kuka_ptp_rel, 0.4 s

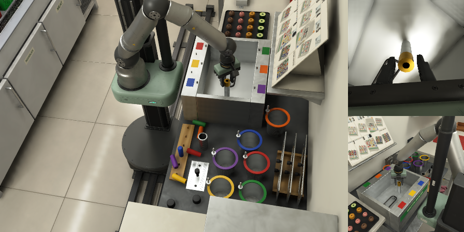R joints -73 27 24 114 -16 42 69, 22 458 147, 0 0 -100, 59 -80 0, 40. Torso joints 463. Base. Camera 1207 606 1501, -56 -21 -80, -21 97 -11

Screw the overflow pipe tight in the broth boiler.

PTP_REL {A1 8.05, A2 2.22, A3 10.28, A4 0.07, A5 -7.86, A6 1.53, A7 -37.97}
